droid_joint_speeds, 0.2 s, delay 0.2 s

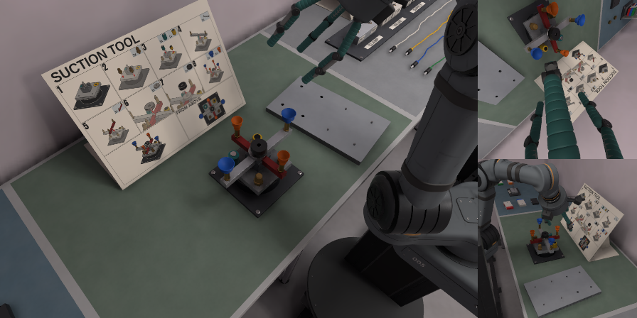R joints 47 87 5 85 0 108 86, 86 -446 268, 41 -40 -82, 90 32 29, 100. Torso joints 675. Camera 550 -136 675, -41 -41 -82, -71 70 0

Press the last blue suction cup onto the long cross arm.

done
